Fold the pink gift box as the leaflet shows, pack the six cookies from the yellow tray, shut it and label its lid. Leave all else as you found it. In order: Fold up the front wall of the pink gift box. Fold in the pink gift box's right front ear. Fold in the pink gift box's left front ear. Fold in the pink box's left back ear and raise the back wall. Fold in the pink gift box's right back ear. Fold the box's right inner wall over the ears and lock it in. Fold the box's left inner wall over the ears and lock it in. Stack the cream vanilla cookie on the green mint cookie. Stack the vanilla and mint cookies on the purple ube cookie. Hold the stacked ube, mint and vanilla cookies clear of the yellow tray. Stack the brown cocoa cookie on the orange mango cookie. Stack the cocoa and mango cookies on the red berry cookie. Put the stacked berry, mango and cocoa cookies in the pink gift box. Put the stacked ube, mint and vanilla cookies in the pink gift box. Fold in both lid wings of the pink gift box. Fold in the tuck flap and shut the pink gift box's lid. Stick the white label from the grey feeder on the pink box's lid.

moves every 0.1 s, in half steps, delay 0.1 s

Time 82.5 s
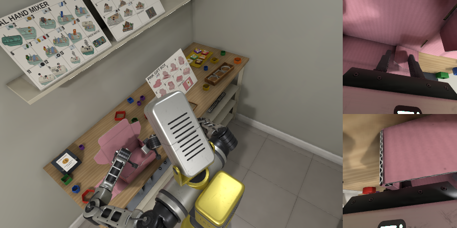C548 R429779433458582539432500426010e520737436 L393773410461585535433500426044e398720321

L513448477491500489500e484468491
L511452470489502489500
L484466446485500486500
L456480419483500481491
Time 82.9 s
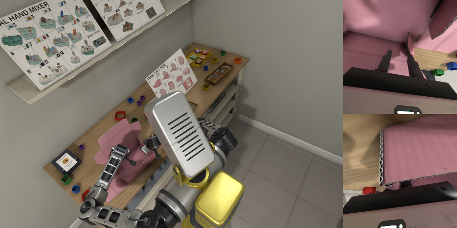C548 R429779433458582539432500426010e520738436 L395763405467589530433500426040e395714319

L442488403481500478500
L441494400481500478492
L447504400480500482500e487480428
L454516398480500484495
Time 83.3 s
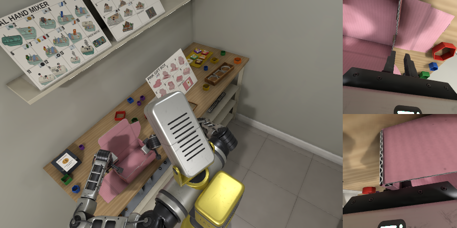C548 R429779433458582539433500426010e520737436 L385760386481596518433500426023e390710304

L459524395481500486500
L463532396483498487497
L468544408485498487500
L473552424486500490500
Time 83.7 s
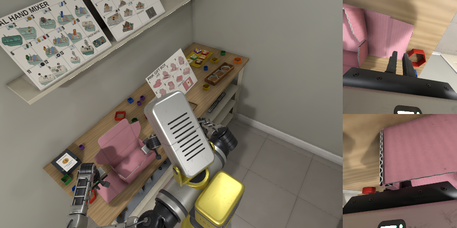C548 R429779433458582539433500426010e520737436 L376764363491599505433498426015e390708289

L480562453490500493500
L488562478493500494500
L495542495
L498516499498500499497
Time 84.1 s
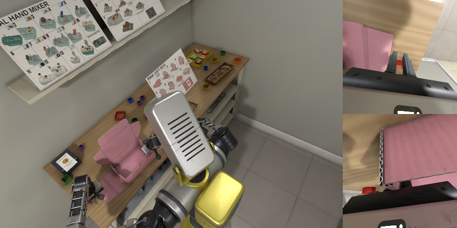C548 R429779433458582539433500426010e520737436 L372776352498600498433497426015e391711284

L498502501499500502497
hold
hold
hold
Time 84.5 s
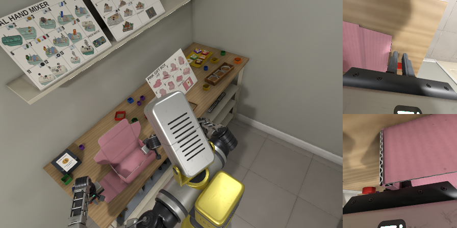C548 R429779433458582539433500426010e520737436 L372778352497600497433496426012e391712284

hold
hold
hold
L499500502
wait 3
R502522501501500502490 L499516502
L501530502500500500503
L503528503
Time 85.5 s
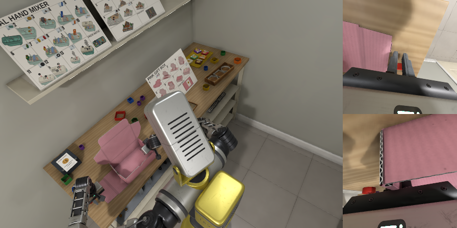C548 R429779433458582538433500426009e520737436 L372780352497600497433496426012e391712284

L503516505
L506506508
L507502510
L506500510
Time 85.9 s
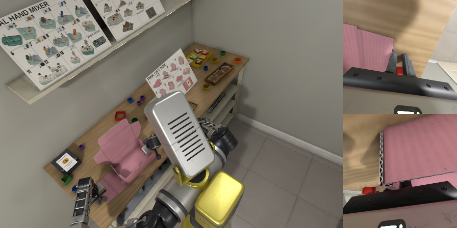C548 R429779433458582538433500426009e520737436 L373783353497600497433496426015e392714285

L504498507501500498500
L506490510
L507480510504500495500e496486499
L509470513509500490500
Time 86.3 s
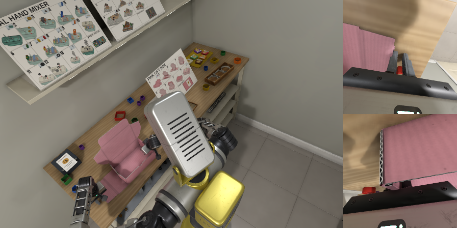C548 R429779433458582539433500426009e520737436 L373781353497600497433496426013e392714286

L510466515514500487504
L512466518519500485500
L515468521519502483509
L515474521519502483500
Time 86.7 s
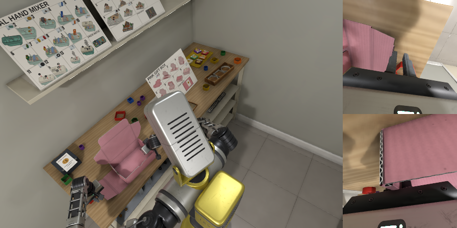C548 R429779433458582539433500426009e520737436 L374774354506600506434509426022e391711283

L519482522520500481512
L522494527520500481500
L530504533522500479514
L534498541523500477500
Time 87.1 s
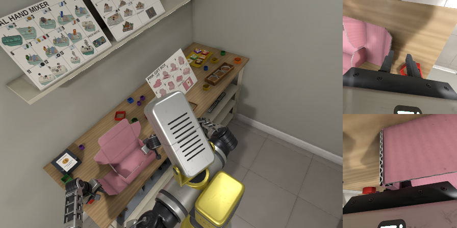C548 R429779433458582539433500426009e520737436 L378769358518596520436527429044e392711280

L534494543523500477513
L527492543522500479500
L519490543524500480507
L518492549525500478500
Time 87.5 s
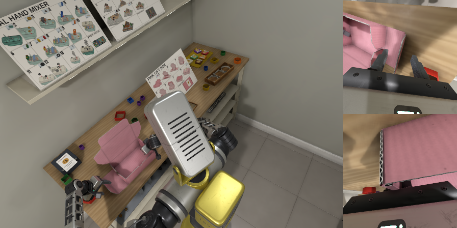C548 R429779433458582539433500426009e520737436 L384767367533587536442549436066e393714280

L520494555523500477507
L528498572520500481500
L536502585516500486500e502522552
L542502588508500494500e500514560
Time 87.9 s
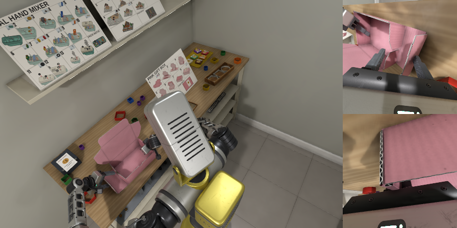C548 R429779433458582539432500426009e520737436 L389766379545574549450567445073e394719286

L541504582496498505486e499504562
L528506558491496518500e496494543
L511508526488492528500e493484519
L500510508487490532500
